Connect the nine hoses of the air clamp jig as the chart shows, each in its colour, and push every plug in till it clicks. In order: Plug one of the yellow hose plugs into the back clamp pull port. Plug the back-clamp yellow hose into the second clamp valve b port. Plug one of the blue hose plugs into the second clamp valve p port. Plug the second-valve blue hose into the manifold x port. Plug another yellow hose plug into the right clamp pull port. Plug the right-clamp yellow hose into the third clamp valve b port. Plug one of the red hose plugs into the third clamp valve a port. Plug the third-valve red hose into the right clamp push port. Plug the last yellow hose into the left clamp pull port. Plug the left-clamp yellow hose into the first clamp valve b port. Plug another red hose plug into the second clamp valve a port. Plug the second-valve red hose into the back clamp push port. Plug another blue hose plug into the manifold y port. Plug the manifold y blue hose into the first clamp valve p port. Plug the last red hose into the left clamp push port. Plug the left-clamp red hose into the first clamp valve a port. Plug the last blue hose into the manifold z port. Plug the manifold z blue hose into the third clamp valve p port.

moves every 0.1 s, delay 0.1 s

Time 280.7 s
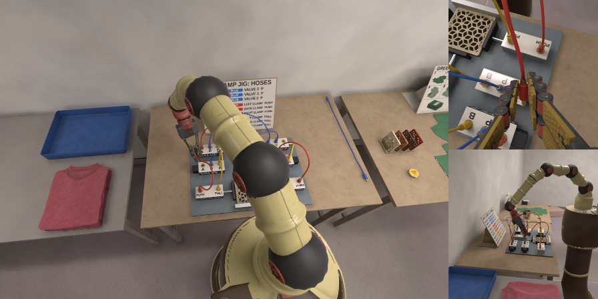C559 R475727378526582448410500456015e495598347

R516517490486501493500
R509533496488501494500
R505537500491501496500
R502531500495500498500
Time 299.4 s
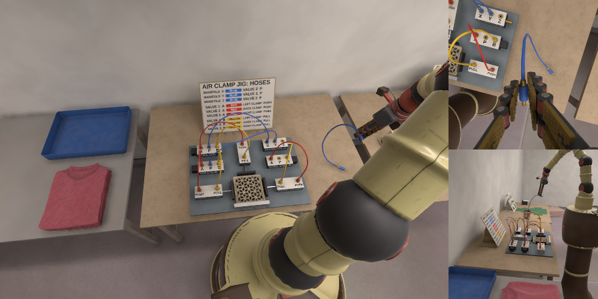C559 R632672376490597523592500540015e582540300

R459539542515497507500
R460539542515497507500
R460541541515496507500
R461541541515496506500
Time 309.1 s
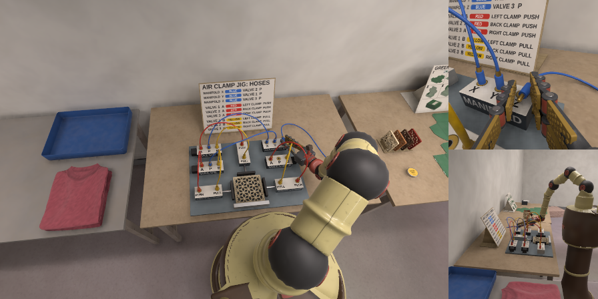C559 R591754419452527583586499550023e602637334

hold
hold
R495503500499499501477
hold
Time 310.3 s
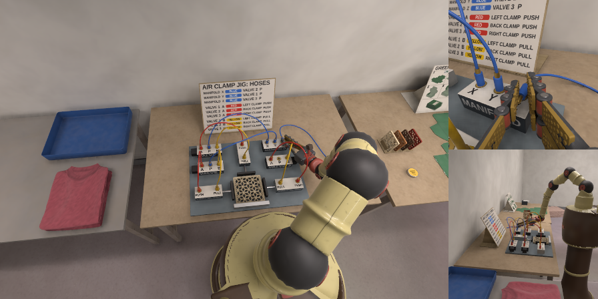C559 R591754419451526583586499551013e602637334

hold
hold
R503493498
R511484500498500500500
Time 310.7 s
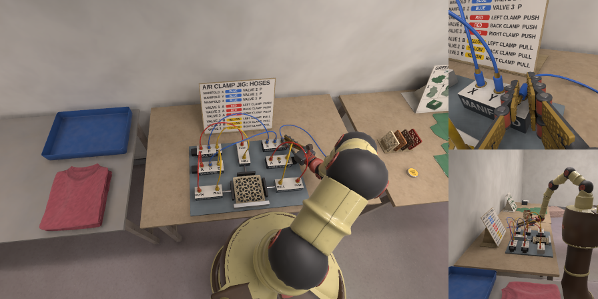C559 R591753419451526583586500551009e603637333

R524484500498501499500
R533490500498501498500
R498498498500500500500
hold
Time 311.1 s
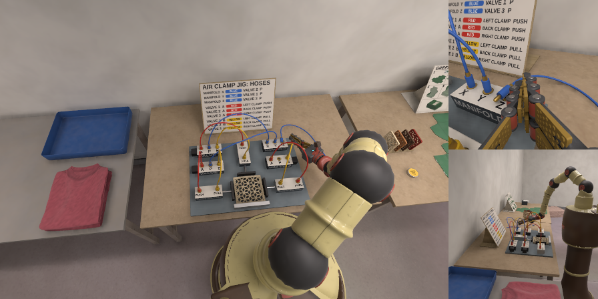C559 R595750419451528583586500551000e605633332

hold
hold
hold
R500485498500500500528
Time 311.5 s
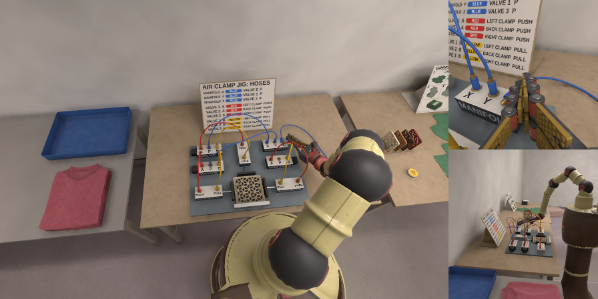C559 R596750419452528583587500550000e605633332

R500471499
R500466500496502498500
R498471499491504495500
R499474500483507491500
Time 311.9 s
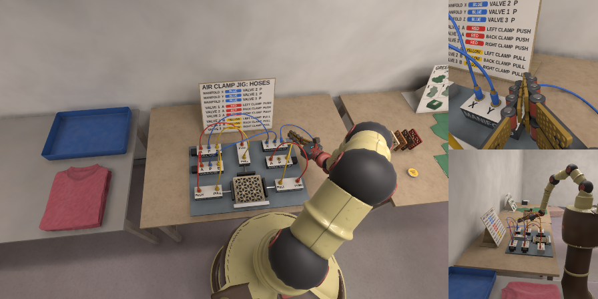C559 R595739419456534583588500547006e601618331

R500478499476509488500
R500480498472511488500
R500481497470512488500
R499482498472511490500
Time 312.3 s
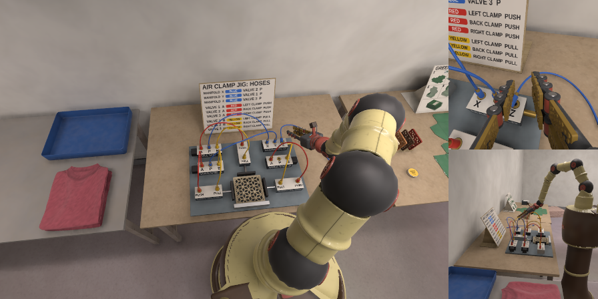C559 R596731419475568569594501533028e589590332

R499483500475510492500
R499487500477509494500
R498490501482507495500
R496495501487505497500
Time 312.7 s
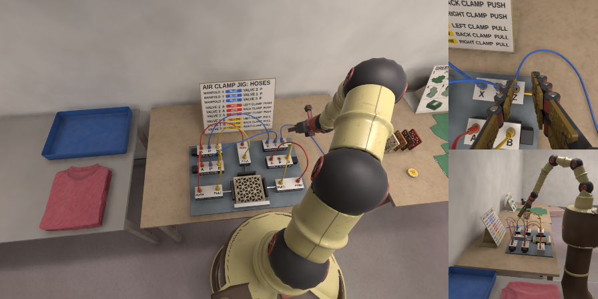C559 R596726419491589544598501520028e581574338

R495497501490504498500
R496496501490504498500
R494496501490503498500
R494498500490504498500
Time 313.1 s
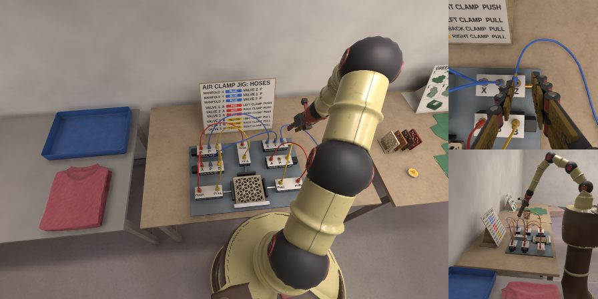C559 R594725420495595531599501514028e578570345

R493501501488505498500
R494502501486505498500
R495503501486505498500
R495503501486506498500
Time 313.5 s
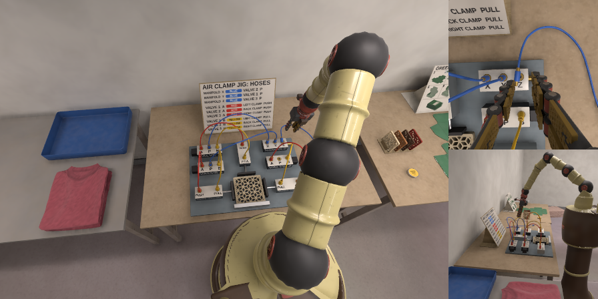C559 R592726420498599515600501508028e574573350

R493504503484507499500
R491506504481508499500
R491514503483507499500
R492521502489504499500
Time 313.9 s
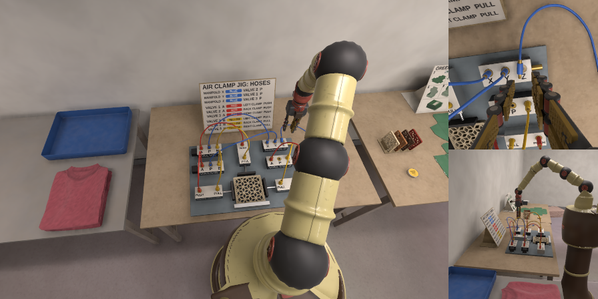C559 R589730422500600491600500497028e571584358

R495525499495502500500
R497522498
R499514498
hold
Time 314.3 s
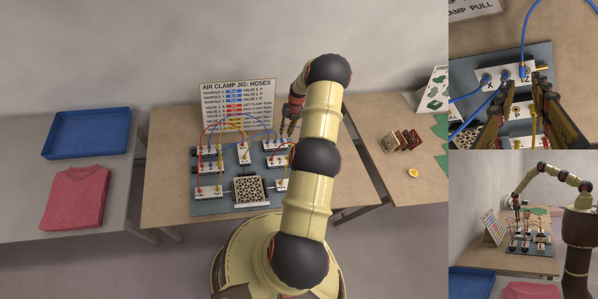C559 R588739422499599486600500496028e570593361

hold
R499498499500500500500
hold
R499501499
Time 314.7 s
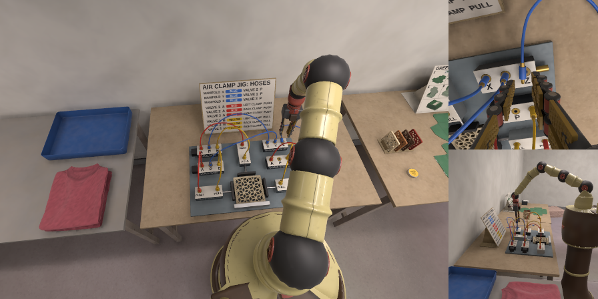C559 R588740422499599486600500496028e571594362

R499511501
R499523503
R499529504
R499528503501501500500
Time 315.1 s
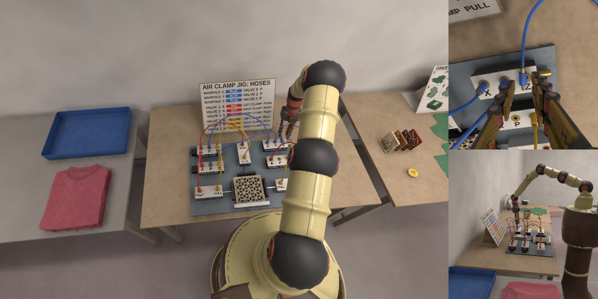C559 R588748424499599486600500496028e571602364

R499521500501501500500
R499513498
R499505498
hold
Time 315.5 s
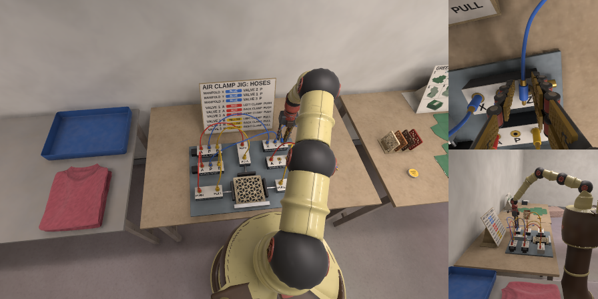C559 R588755424499599486600500495028e571607365

hold
R499500499500500500472
hold
hold
hold
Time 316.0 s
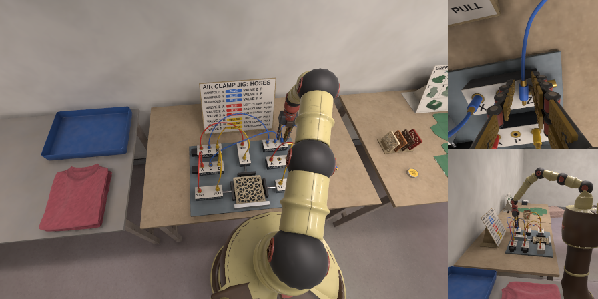C559 R588755425499599487600500495025e571607366

hold
R499499497
hold
hold
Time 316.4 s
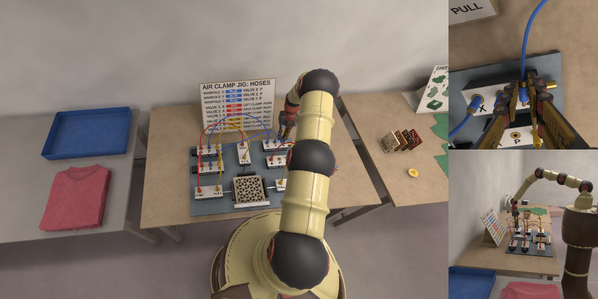C559 R588755424499599487600500495015e571607365

R499496498
R499485498501500500500
R499472499504499500500
R499466501512495500500
